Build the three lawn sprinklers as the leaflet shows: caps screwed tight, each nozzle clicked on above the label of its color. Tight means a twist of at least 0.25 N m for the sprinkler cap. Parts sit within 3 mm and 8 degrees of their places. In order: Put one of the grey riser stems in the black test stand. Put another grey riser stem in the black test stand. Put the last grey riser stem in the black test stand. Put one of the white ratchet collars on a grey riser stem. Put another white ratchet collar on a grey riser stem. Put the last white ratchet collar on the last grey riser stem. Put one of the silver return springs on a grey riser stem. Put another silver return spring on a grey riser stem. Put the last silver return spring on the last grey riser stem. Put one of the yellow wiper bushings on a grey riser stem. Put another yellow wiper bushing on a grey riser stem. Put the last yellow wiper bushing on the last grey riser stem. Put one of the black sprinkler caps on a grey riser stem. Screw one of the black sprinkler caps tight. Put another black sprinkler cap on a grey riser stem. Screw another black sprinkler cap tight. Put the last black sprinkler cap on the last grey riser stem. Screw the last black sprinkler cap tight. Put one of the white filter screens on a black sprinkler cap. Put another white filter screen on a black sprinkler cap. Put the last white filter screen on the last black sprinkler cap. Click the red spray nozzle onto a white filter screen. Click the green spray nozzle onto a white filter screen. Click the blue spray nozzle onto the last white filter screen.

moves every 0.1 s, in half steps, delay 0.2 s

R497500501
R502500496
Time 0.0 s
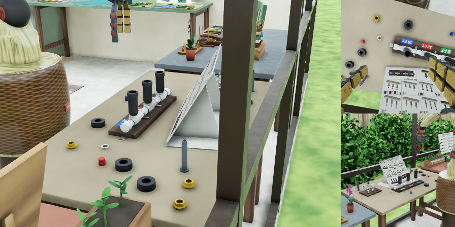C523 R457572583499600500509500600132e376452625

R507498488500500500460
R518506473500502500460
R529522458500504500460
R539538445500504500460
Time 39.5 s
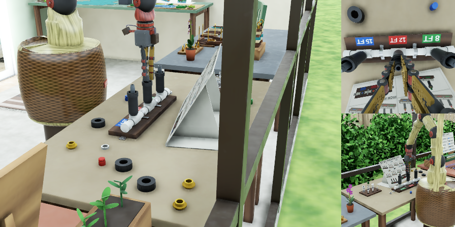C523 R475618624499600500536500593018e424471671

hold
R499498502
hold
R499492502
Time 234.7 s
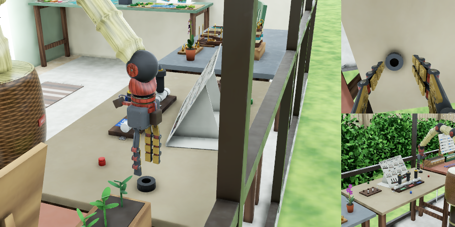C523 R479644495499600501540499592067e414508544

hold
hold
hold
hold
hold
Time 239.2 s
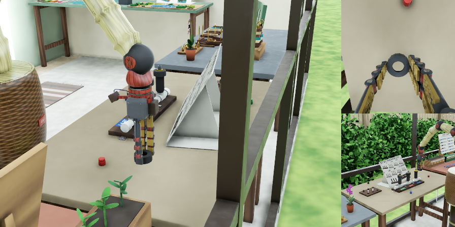C523 R476638516500600499525501597050e411496556

R483446595502480501500
R483448595501480503500
R485448596501480503500
R485450596502480501500
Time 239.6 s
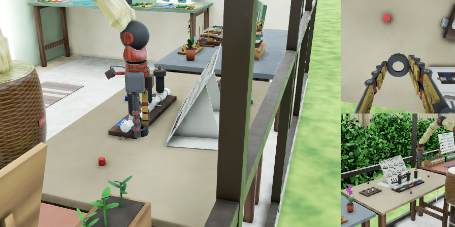C523 R473627536500600499511501599050e405484569

R483452595502478501500
R483452597504478502500
R483454597504480502500
R484456598502480501500
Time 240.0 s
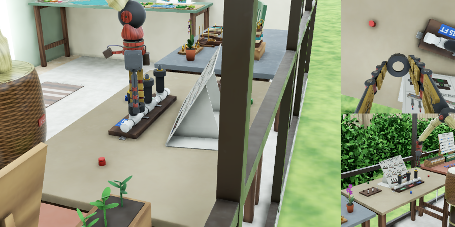C523 R470616557500600499495501600050e398474581

R484460600502480501500
R483464601502482501500
R484470600502482501500
R485482587502484501500
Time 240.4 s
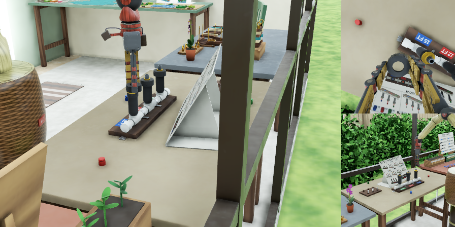C523 R466607578500600499481501598050e390467591

R488496569502486501500
R493512543502486501500
R497520523502488501500
hold
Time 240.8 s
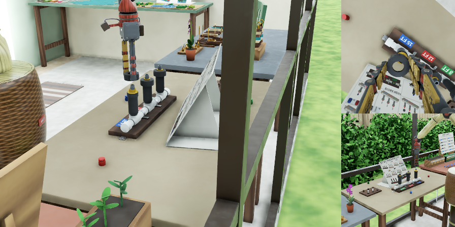C523 R464605593500600499470501595050e388465598

R497506501
hold
hold
hold
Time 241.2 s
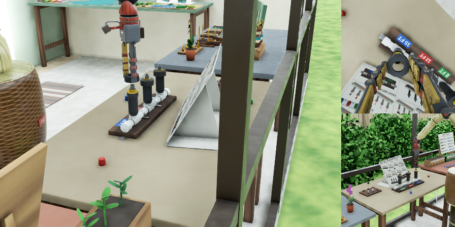C523 R464607594499600500468500595050e389466598

hold
R499500497
R498500495
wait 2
R498502499
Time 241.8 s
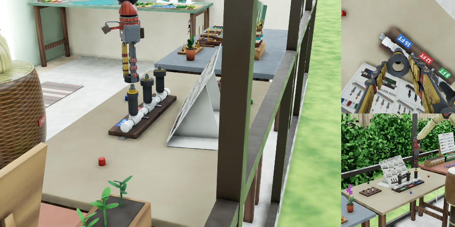C523 R464607594499600500468500595050e389466598

hold
R498504499500478500500
R500510500500440500500
R500514500500414500500
R498516499500406500500
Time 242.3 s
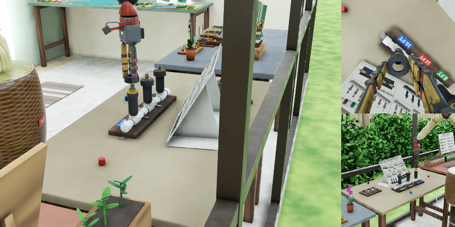C523 R464609594499600500442500581050e389467598

R497514501501406498500
R497516501501406498500
R496516498500404500500
R498516499500404500500
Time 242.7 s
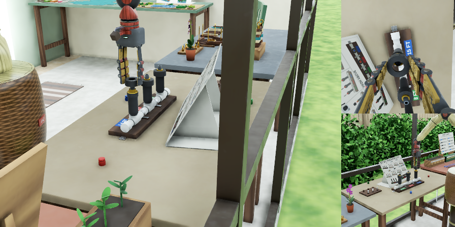C523 R464612594499600500403499524050e391468597

R498514499500406500500
R498514499498406499500
R498514499501426498500
R496514498501464498500
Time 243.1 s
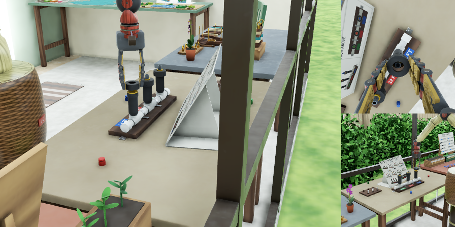C523 R464615594499600499407499463050e393469598

R496512498
R498510499500500500500
R498508499
R498508499
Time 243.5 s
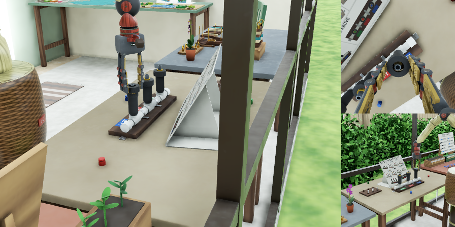C523 R464617594500600500414500448050e394471597

R498508499
R498508499500498500500
R498506499
hold
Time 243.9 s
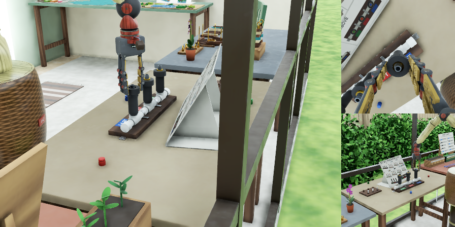C523 R464619594499600500415499448050e395471597

hold
R498504499500548500500
R498502499500596500500
R498502499500616500500
R498502499500618500500
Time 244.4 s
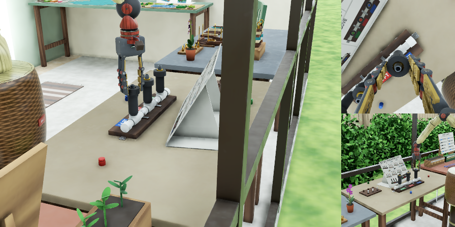C523 R464619594499600500402499479050e395471597

R498502499500616500500
R498502499500616500500
R498502499500616500500
R498502499500616500500
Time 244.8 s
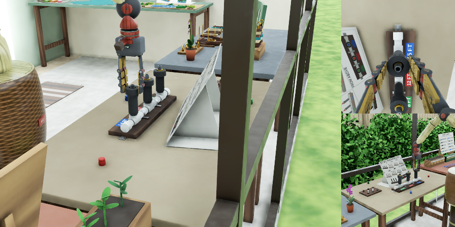C523 R464619594499600500421500562050e395471597

R498502499500616500500
R498502499501616498500
R498502499501616498500
R498502499500618500500
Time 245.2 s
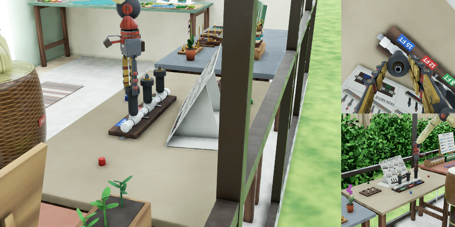C523 R464619594499600499486500599050e395471597

R498502499500618500500
R498502499501616498500
R498502499501616498500
R498502499500616500500
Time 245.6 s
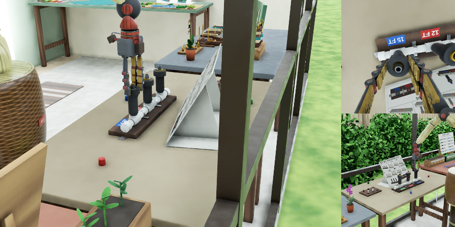C523 R464619594499600500574501567050e395471597

R498502499501616498500
R498502499501616498500
R498502499501616498500
R498502499501616498500
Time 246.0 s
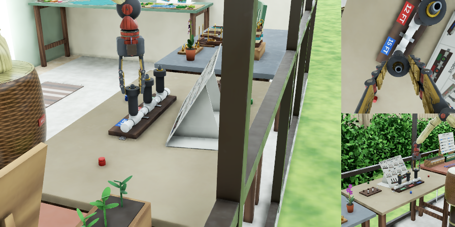C523 R464619594499600500599501486050e396472597

R498502499501616498500
R498502499500608500513
R498502499500568500500
R498502499499526497500
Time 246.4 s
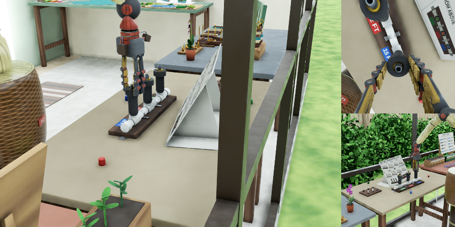C523 R464619594499600500563501422050e396472597

hold
hold
hold
R498500499500492500500
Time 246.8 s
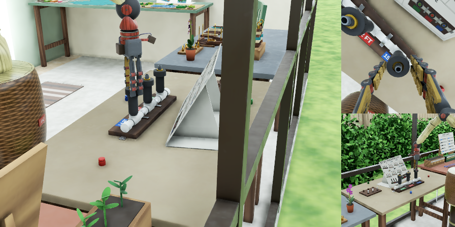C523 R464619594500600500545500411063e395471597

R498500499500452500500
R498500499500408500500
R498500499500386500500
R498502499500384500500
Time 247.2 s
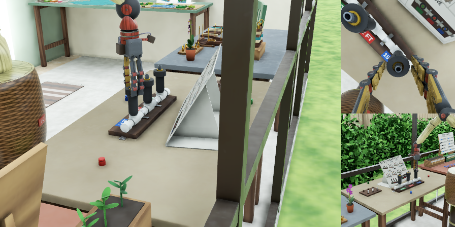C523 R464619594500600500566500424063e395471597

R499502497500384500500
R499500497500384500500
R498500499500384500500
R498500499500384500500
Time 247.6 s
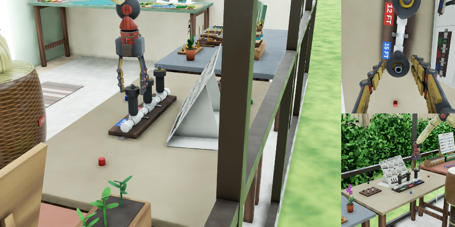C523 R464619594499600500600501502063e395472597

R496502498500384500500
R498500499500384500500
R498500499500384500500
R498500499498384499500
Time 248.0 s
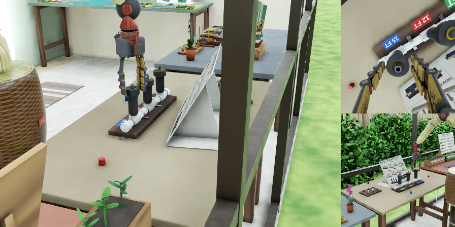C523 R464619594499600500563500577063e395472597

R496502498498384499500
R498502499500384500500
R498502499500384500500
R498500499500384500500
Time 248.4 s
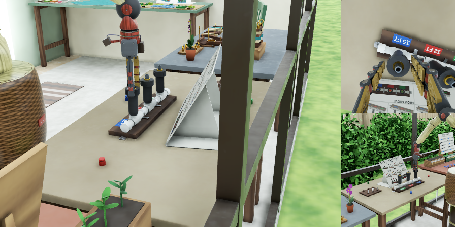C523 R464619594499600500481500598063e396472597

R498500499500384500500
R498500499500384500500
R498502499500384500500
R498500499500384500500
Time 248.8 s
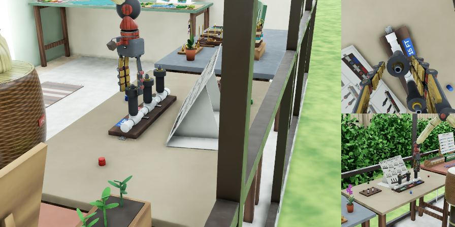C523 R464619594499600500408499539063e396472597

R498500499500384500500
R498500499501392498479
R498502499501434498500
R498502499500476500500
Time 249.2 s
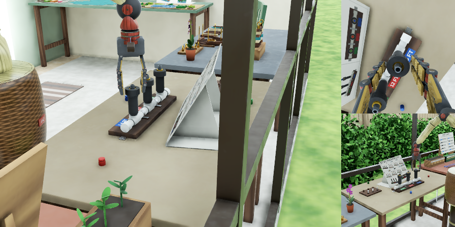C523 R464619594499600500410499457063e396472597

hold
R498500499
hold
hold
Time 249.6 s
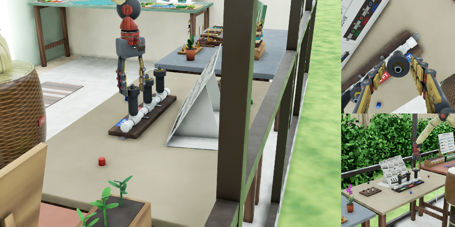C523 R464619594499600500415499448051e396472597

hold
hold
hold
hold
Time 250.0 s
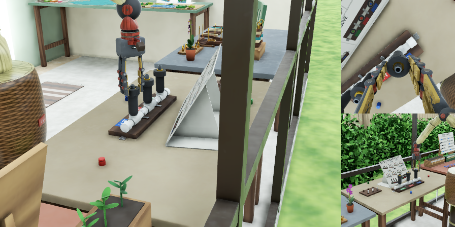C523 R464619594499600500415499448050e396472597

R498500499500500500490
hold
hold
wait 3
R498500499500550500500
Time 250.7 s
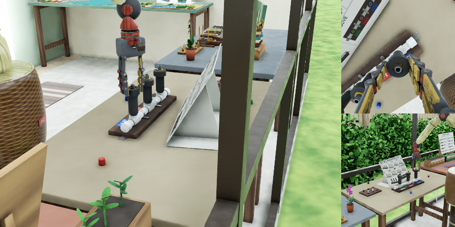C523 R464619594499600500415499448049e396472597

R498500499500598500500
R498500499500614500500
R498500499500616500500
R498500499500616500500
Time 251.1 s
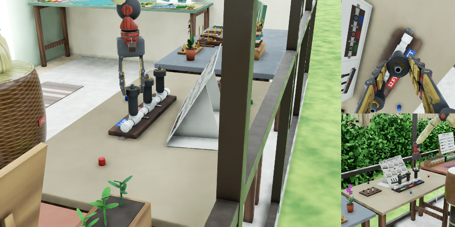C523 R464619594499600500400499502049e396472597

R498500499500616500500
R498500499500616500500
R498500499500616500500
R500500500500616500500
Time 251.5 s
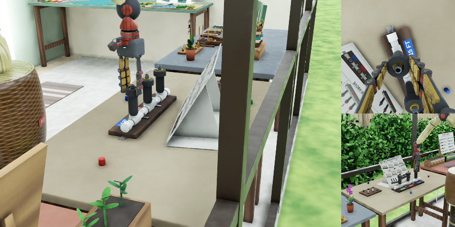C523 R464620594499600500437499578049e396472597

R500500500500616500500
R500500500500616500500
R500500500500616500500
R500500500500616500500
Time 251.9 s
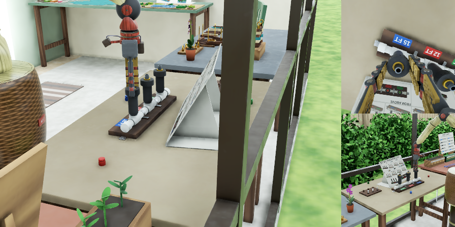C523 R464620594499600500518500598049e396472597

R500500500500616500500
R501500498500616500500
R501500498500618500500
R501500498500618500500
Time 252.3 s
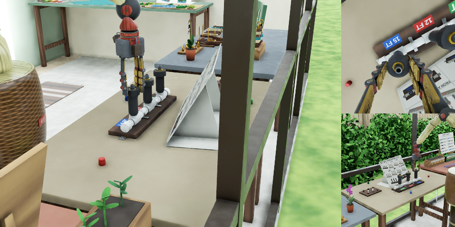C523 R464620594499600500587501549049e396472597

R499500497500616500500
R499500497500616500500
R499500497500616500500
R499500497500616500500
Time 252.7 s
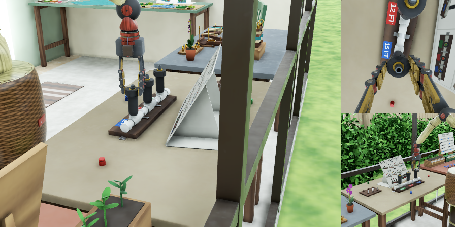C523 R464620594499600500594501465049e396472597

R499500497500608500513
R499500497500568500500
R499500497500524500500
hold
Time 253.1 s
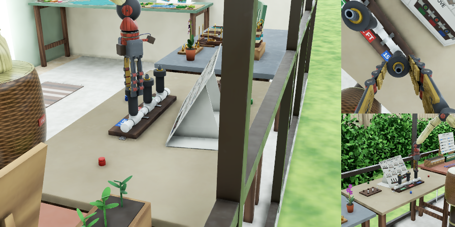C523 R464620594499600500546500411052e396472597

hold
hold
R496502500500492500500
R496500498500452500500
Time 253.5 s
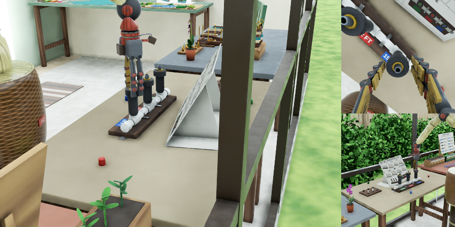C523 R464620594499600500546500411063e396472597

R498500499500408500500
R498500499500388500500
R498502499500384500500
R498500499500384500500
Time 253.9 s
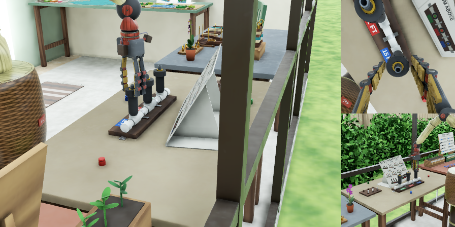C523 R464620594499600500586501449063e396472597

R498500499500384500500
R498500499500384500500
R496502498500384500500
R496502498500384500500
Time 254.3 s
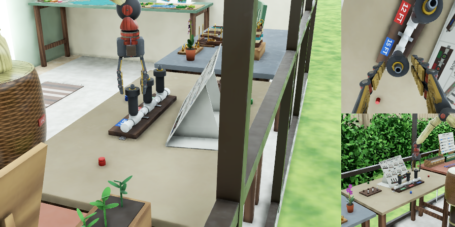C523 R464620594499600500590501544063e396472597

R498500499500384500500
R498500499500384500500
R498500499500384500500
R498502499500384500500
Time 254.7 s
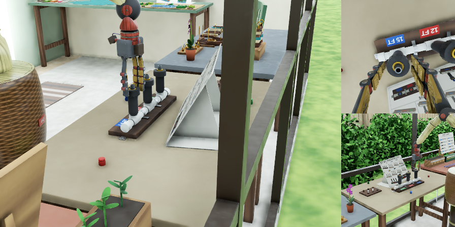C523 R464620594499600500535501594063e396472597

R499502497500384500500
R498502499500384500500
R498500499500384500500
R498500499500384500500
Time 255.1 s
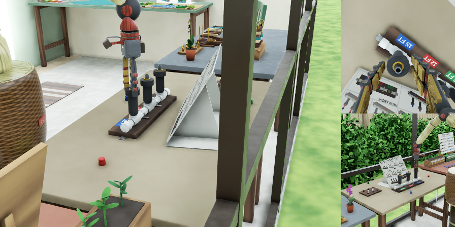C523 R464620594499600500451500587063e396472597

R498500499500384500500
R498500499500384500500
R498500499500386500500
R498502499501386498500
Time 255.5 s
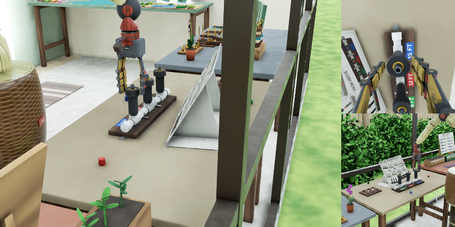C523 R464620594499600500402499518063e396472597

R498502499501392498479
R498500499500432500500
R498500499500476500500
hold
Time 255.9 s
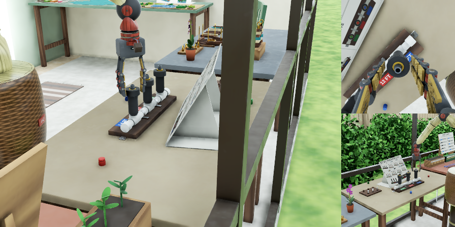C523 R464620594499600500414499449063e396472597

hold
hold
hold
hold
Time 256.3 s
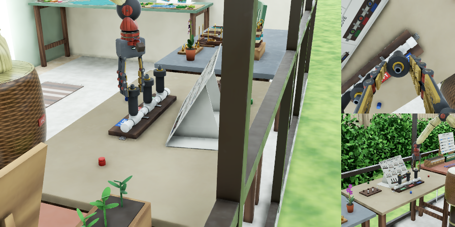C523 R464620594499600500415499448050e396472597

hold
hold
hold
hold
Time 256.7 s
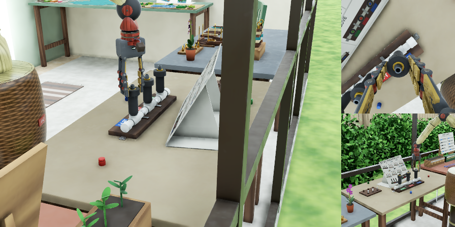C523 R464620594499600500415499448050e396472597

R498502499500548500500
R498502499500596500500
R498502499500614500500
R498502499500616500500
R498502499500616500500
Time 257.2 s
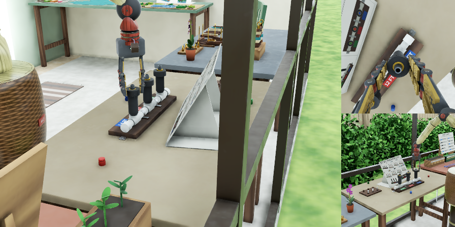C523 R464620594499600500400499491050e396472597

R498502499500616500500
R498502499500616500500
R500502500500616500500
R500502500500616500500
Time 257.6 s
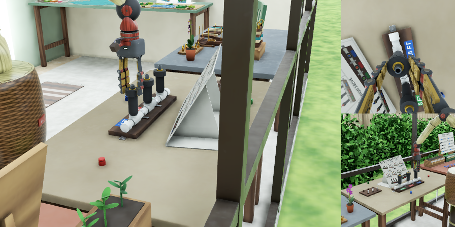C523 R464620594499600500429500570050e396472597

R500502500500616500500
R500502500500616500500
R500502500500616500500
R500502500500616500500
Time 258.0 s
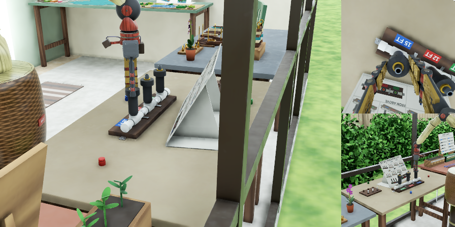C523 R464620594499600500508500600050e396472597

R501502498500616500500
R501502498500618500500
R501502498500618500500
R501502498500616500500
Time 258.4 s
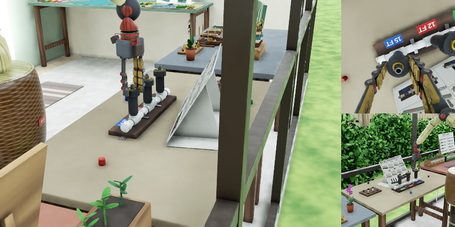C523 R464620594499600500587501549050e396472597

R499502497500616500500
R499502497500616500500
R499502497500616500500
R499502497500616500500
